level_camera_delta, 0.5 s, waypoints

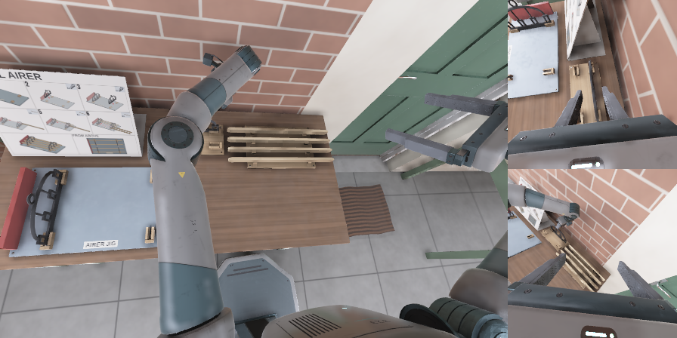R 419 365 293, -43 62 65, 74 -16 65, 128. L -65 718 504, -53 85 -4, -8 0 100, 49. Base. Camera 1755, 17 92 37, 98 -18 0

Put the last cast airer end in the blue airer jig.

R499500500500500500500 L448581497 B500500500
